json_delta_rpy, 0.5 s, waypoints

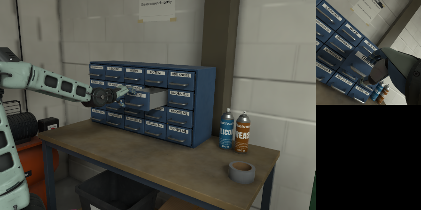R 606 340 1122, 51 56 -65, 48 44 76, 56, tips 12 6 105, 18 75 105, 3 74 105, -11 74 102, -23 76 91. Camera 542 -834 1363, 17 96 -22, 98 -17 2

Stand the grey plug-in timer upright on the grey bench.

{"arm": {"position": {"x": 19.1, "y": 18.7, "z": 66.6}, "rotation": {"roll": -2.0, "pitch": 18.6, "yaw": -5.3}, "grip": 0.71, "thumb": {"thumb_x": 0.0, "thumb_y": -0.5, "thumb_z": 0.0}, "index": {"index_x": 0.2, "index_y": -0.5, "index_z": 0.0}, "middle": {"middle_x": -0.3, "middle_y": 0.2, "middle_z": 0.0}, "ring": {"ring_x": 0.0, "ring_y": 0.7, "ring_z": 0.1}, "little": {"little_x": -0.3, "little_y": 0.3, "little_z": -0.2}}}
